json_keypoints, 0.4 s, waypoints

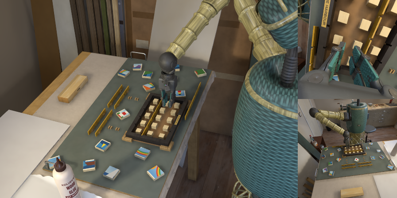R 559 -239 998, 1 6 -100, 100 2 1, 22. Base. Camera 85 961 2073, 34 -70 -63, -92 -38 -8
{"arm": {"points": [557.8, -245.8, 1117.4, 537.9, -239.4, 997.4, 579.9, -238.6, 997.8]}, "base": [0.0, 0.0, 0.000]}

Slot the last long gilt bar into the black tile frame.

{"arm": {"points": [465.0, -378.3, 1117.7, 444.7, -378.2, 997.6, 486.7, -377.6, 997.9]}, "base": [0.1, 0.0, 0.001]}
